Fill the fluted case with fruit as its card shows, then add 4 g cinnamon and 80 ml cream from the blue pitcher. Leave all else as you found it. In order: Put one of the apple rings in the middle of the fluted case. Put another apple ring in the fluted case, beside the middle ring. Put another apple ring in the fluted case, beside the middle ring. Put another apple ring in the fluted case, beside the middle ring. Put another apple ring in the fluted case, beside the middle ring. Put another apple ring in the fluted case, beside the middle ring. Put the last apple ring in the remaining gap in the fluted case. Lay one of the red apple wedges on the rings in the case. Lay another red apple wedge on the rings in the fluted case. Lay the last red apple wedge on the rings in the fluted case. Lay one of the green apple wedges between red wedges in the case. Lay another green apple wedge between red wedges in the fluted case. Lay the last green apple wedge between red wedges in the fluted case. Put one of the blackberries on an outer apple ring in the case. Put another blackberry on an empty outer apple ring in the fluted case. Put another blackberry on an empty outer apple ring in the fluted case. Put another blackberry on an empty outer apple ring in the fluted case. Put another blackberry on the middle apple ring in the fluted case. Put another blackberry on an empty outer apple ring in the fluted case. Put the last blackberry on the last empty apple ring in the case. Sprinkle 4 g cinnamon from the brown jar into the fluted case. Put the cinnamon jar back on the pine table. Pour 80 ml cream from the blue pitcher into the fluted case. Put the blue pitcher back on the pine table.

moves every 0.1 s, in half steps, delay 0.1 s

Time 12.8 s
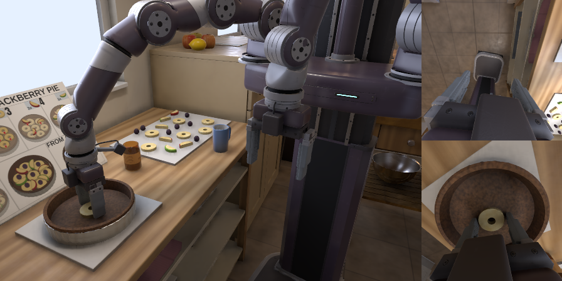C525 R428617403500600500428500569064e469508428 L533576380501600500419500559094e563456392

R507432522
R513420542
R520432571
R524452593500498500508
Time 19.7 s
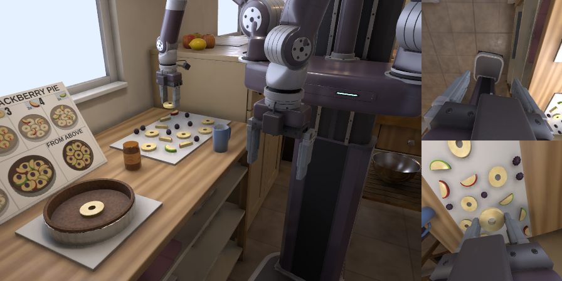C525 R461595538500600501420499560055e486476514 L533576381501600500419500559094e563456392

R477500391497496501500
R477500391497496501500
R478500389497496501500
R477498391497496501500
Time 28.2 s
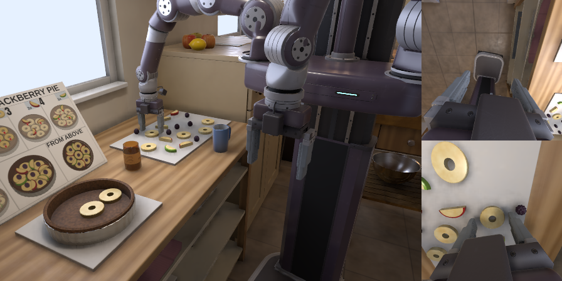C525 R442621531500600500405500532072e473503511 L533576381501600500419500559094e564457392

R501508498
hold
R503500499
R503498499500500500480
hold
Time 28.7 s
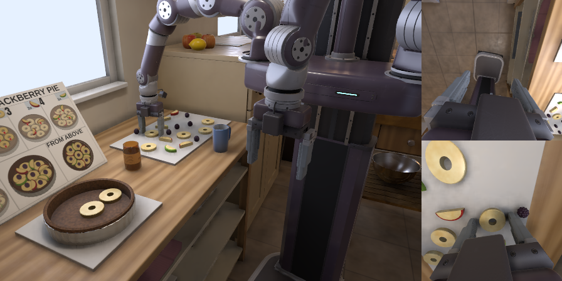C525 R442622531500600500405500532072e472505511 L533576380501600500419500559094e564457392

hold
hold
hold
R503498499500500500495
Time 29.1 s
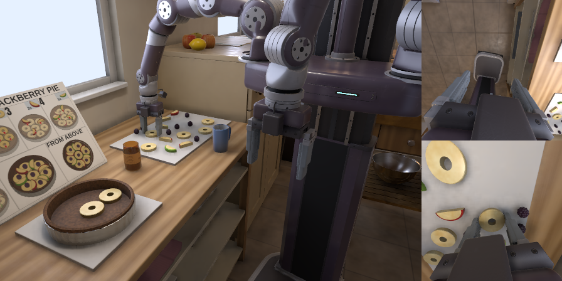C525 R442622530500600500405500532055e472505511 L533576380501600500419500559094e564457392

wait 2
R503496499
R503478499
R501456498
R501430496500496500500
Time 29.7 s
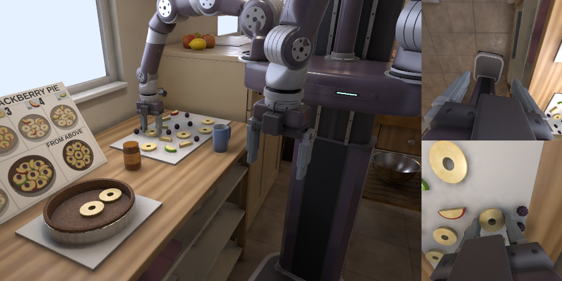C525 R442618530500600500405500532055e473501510 L533576381501600500419500559094e564457392

R502412489500492500500
R501406469500486500500
R500414447498484499500
R497436421499482497500
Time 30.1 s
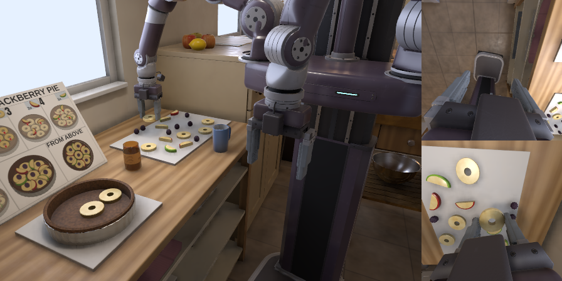C525 R442602526499600500403499525055e474487507 L533576381501600500419500559094e564457392

R496460401498482499500
R496482391498482499500
R494492390498482499500
R497496390498482499500
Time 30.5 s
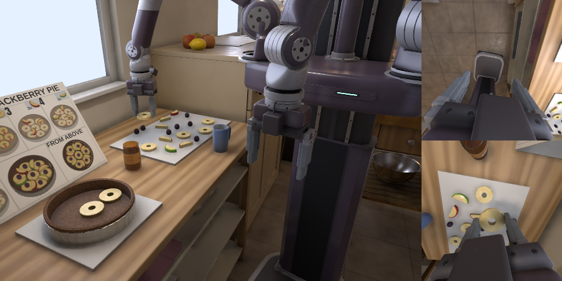C525 R441595503500600501401500511055e472475491 L533576380501600500419500559094e564457392

R497498390497482501500
R497498390499482502500
R498500388497482501500
R497498390497482501500
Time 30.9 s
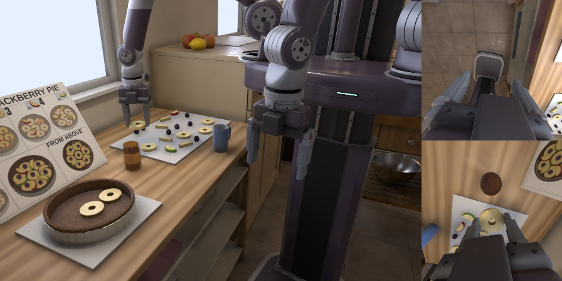C525 R440595480500600501400500498055e470474476 L533576380501600500419500559094e564457392

R497498390497482501500
R497498390498482499500
R497498390498482499500
R497498390499482502500
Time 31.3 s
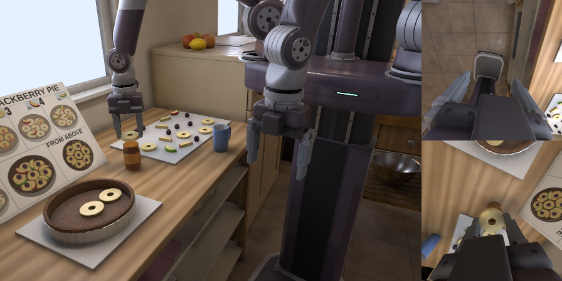C525 R439595457501600501401501485055e469474460 L533576380501600500419500559094e564457392

R497498390499482502500
R497498390497484501500
R499498391497484501500
R497498390497482501500
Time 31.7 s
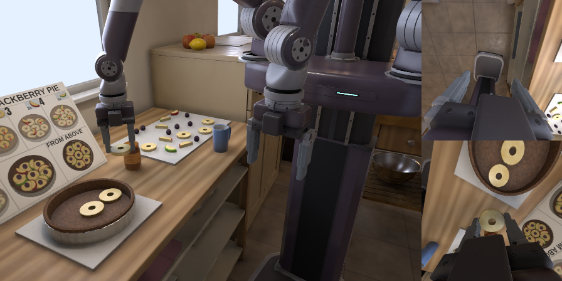C525 R438595434500600501404500473055e471476445 L533576380501600500419500559094e564456392

R498500388497482501500
R499508391499482502500
R497516392499482502500
R499528398497482501500
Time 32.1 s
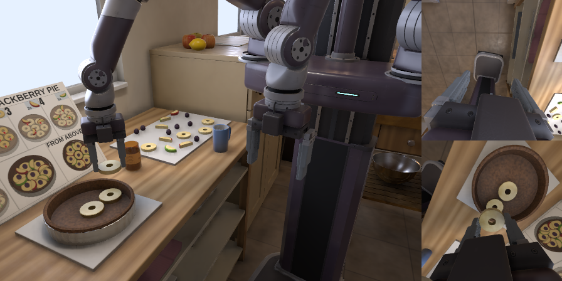C525 R437597411500600501408500460055e473483431 L533576380501600500419500559094e564456392

R497538407497482501500
R498540424499482502500
R501538441499482502500
R502530461499486502500
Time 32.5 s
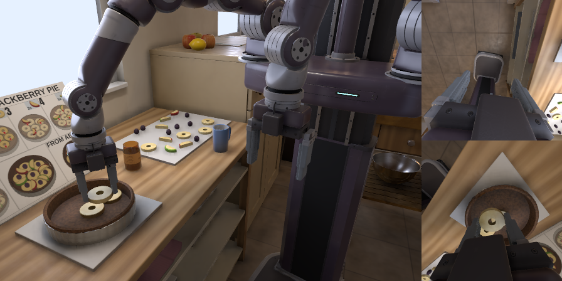C525 R437605395501600501414501449055e474496422 L533576380501600500419500559094e564456392

R502520475497490501500
R502510487497494501500
R502502494
hold
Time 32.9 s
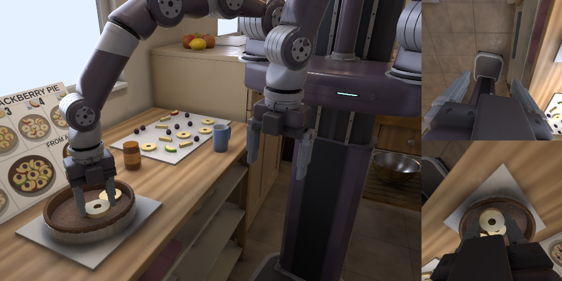C525 R436609391500600500417500445055e474500420 L533576380501600500419500559094e564456392

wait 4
R504498501
hold
hold
hold
R503520499
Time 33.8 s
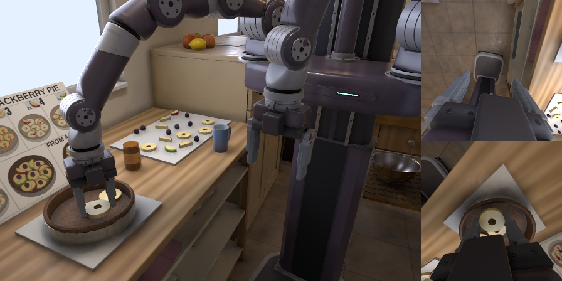C525 R437609391500600500417500445055e475500420 L533576380501600500419500559094e564456392

R502540497
R502540497
R501528498
R502516501
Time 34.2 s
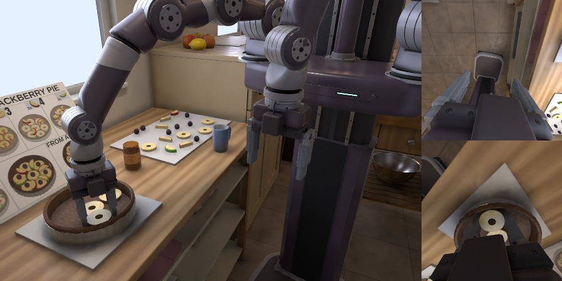C525 R437617390501600500417500445055e474508420 L533576380501600500419500559094e564456392

R502508501499500502515
R504502501500500500509
R504496501
R504478505
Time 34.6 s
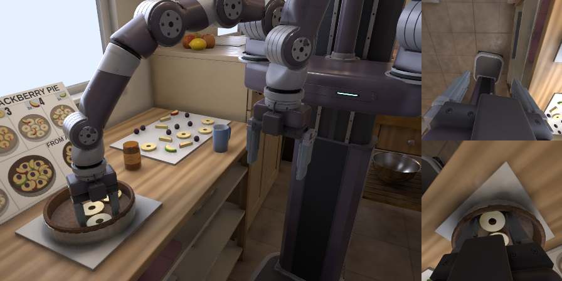C525 R437618391500600500417500445064e474509419 L533576380501600500419500559094e564456392

R507458514
R516446537500506500500
R526448566500512500500
R535462588500518500500
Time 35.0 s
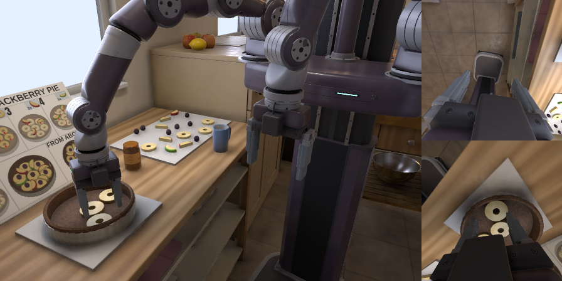C525 R439609398500600499414499448064e474495423 L533576380501600500419500559094e564456392

R540480602499524497508
R541492604499526497500
R541498604499526497500
R542498605499526497500
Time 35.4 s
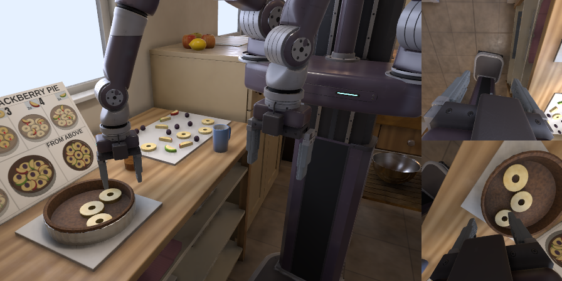C525 R446606417500600498407499462072e473486431 L533576380501600500419500559094e564457392

R543498608500526500500
R543500608500526500500
R541500607498524499500
R541498607498526499500
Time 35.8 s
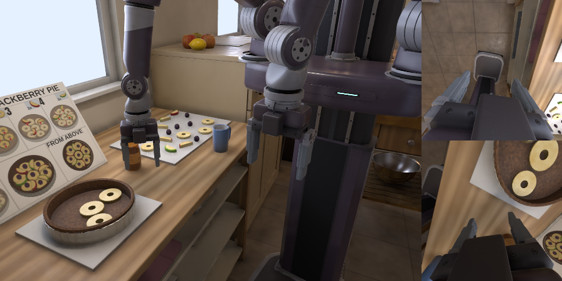C525 R455606442500600497402499483072e472481449 L533576380501600500419500559094e564457392

R543498608501526498500
R543500608501526498500
R543500608500526500500
R543500608500526500500
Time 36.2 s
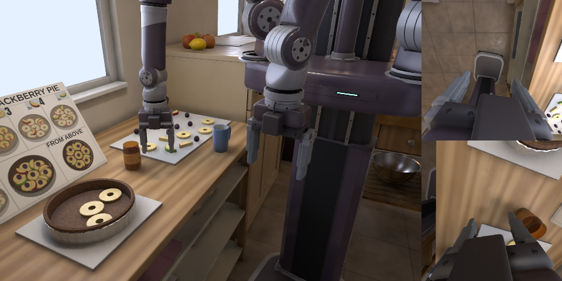C525 R463606465500600496400500502072e478480467 L533576380501600500419500559094e564457392

R543500608500526500500
R543500608500526500500
R543500608501526498500
R545500609501526498500
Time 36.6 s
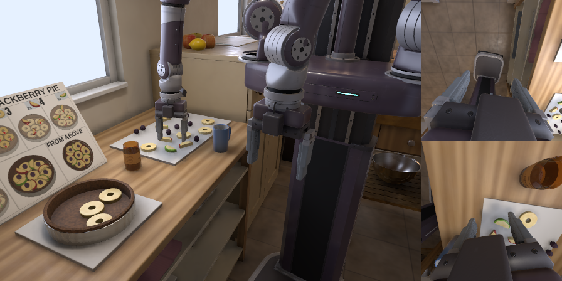C525 R472606487499600494402500520072e487480485 L533576380501600500419500559094e564457392

R544500611503526499500
R543500608502526501500
R544500607500526500500
R543500608501526498500
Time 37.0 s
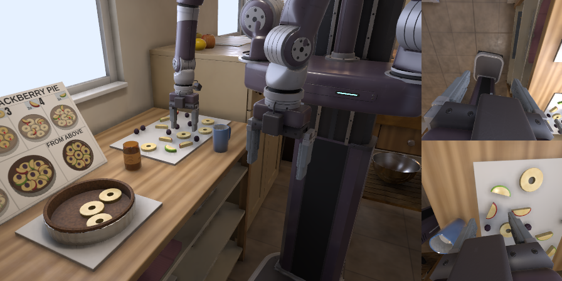C525 R480606510497600493408500539072e496481502 L533576380501600500419500559094e564457392

R543500608501526498500e526504580 Le502500501
R543500608503526499500
R543500608503526499500
R543502608501526498500
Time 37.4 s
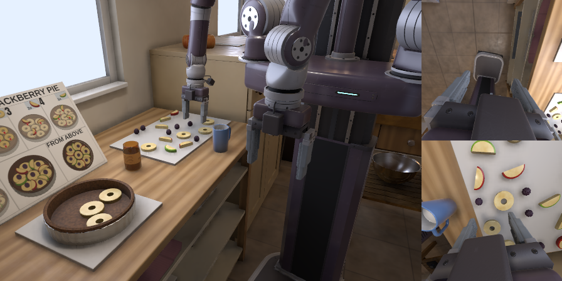C525 R488606532495600494417500555072e504483517 L533575381501600500419500559094e564457392

R542504605501526498500
R541514604501526498500
R538522598500526500500
R532528582502526501500
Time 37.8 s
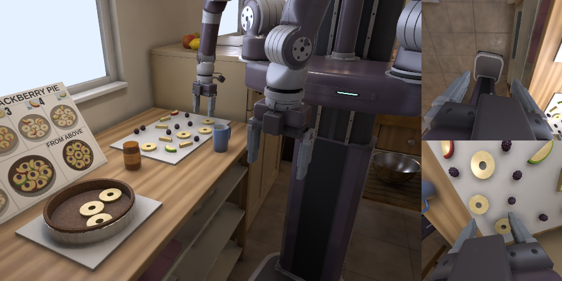C525 R496609554494600493428501570072e512490528 L533575381500600500419500559094e564457392

R525530563502526501500
R517524543503522499500
R511518527503516499500
R506508513
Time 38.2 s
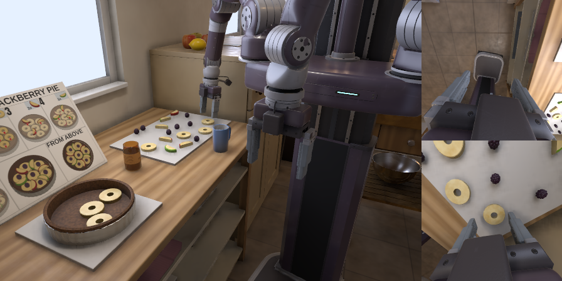C525 R499615564493600495440500580072e515497533 L533575381500600500419500559094e564457392

R504502505500504500500
hold
hold
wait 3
R498500496
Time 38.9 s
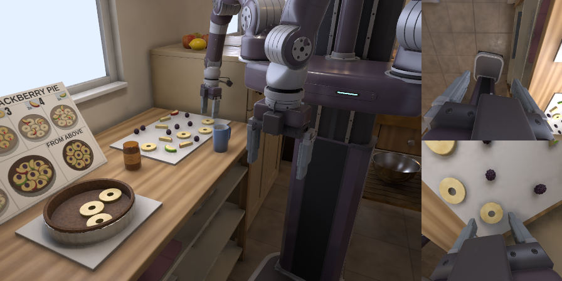C525 R500615565493600495442500581072e515498534 L533575381501600500419500559094e564457392

hold
hold
hold
R498510496
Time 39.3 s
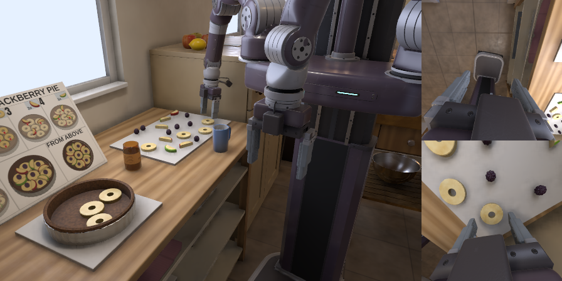C525 R499615565493600495442500581072e515498534 L533575381501600500419500559094e564457392

R497522493
R499526494
R499524497
R500516500
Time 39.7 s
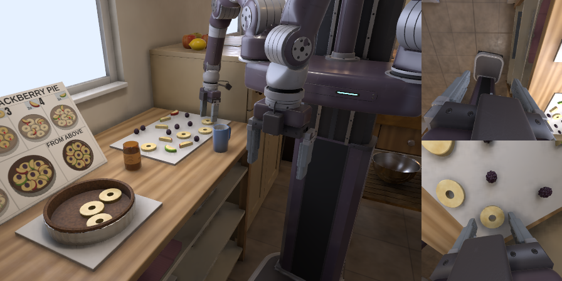C525 R499619564493600494442500581072e515502534 L533575381500600500419500559094e564457392

R501510498
hold
hold
R501498498500500500480
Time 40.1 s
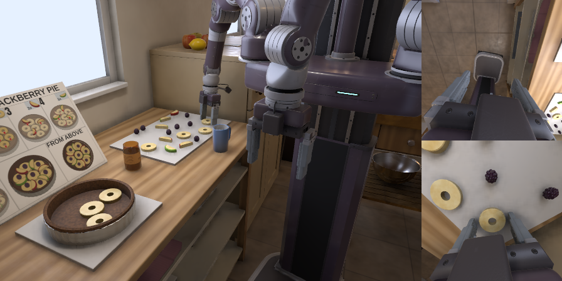C525 R499622564493600495442500581072e514504534 L533575381500600500419500559094e564457392

hold
hold
hold
R501494498502500501495
R501478496
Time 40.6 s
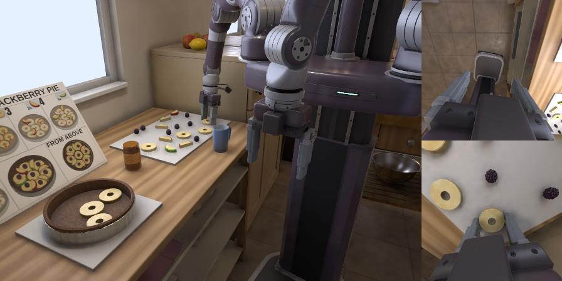C525 R499622564493600494442500581055e514504534 L533575381501600500419500559094e564457392

R499458490
R495442468498502499500
R489436445498504499500
R481448420498506499500
